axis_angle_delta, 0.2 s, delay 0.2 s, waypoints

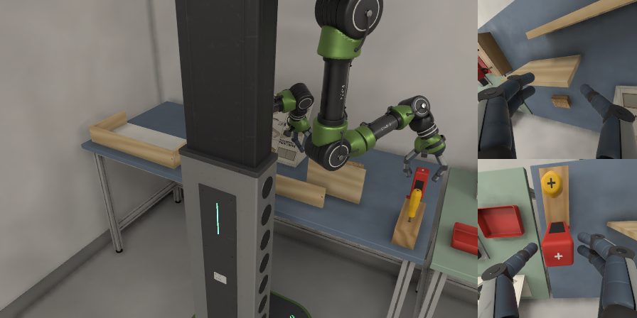R 365 -464 210, -1 -2 -100, -2 100 -2, 62, tips 0 -40 145, 12 39 147, -12 39 147. L 380 -57 186, 9 -42 -90, 36 86 -37, 69, tips 0 44 146, 12 -43 147, -12 -43 147. Base. Camera -880 -494 905, 74 45 -50, 51 -86 -1

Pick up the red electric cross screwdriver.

right position: -0.1 0.1 -6.6; rotation: 0.75 0.31 0.58 0.6; gripper: 6.2; thumb: 0.0 0.0 0.0; index: 0.0 0.0 0.0; middle: 0.0 0.0 0.0
left position: 0.0 0.0 0.0; rotation: -0.86 0.51 0.06 0.3; gripper: 6.9; thumb: 0.0 0.0 0.0; index: 0.0 0.0 0.0; middle: 0.0 0.0 0.0
base: 0.0 -0.1 0.0
